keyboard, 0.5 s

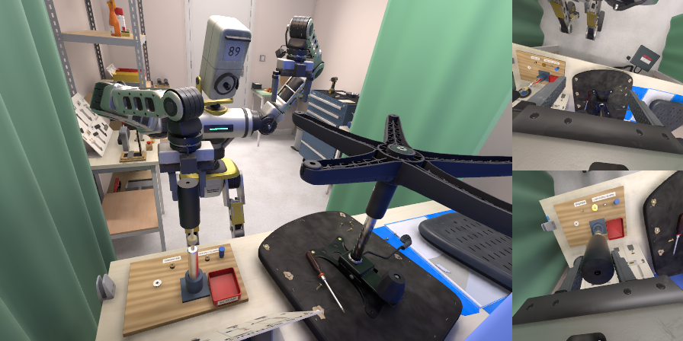R -128 334 464, 0 100 0, 94 0 34, 50. L 133 174 841, 0 100 0, 94 0 35, 110. Base. Camera 707, 5 49 87, 100 -9 0

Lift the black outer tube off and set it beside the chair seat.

R> a77 f3 s45 x10
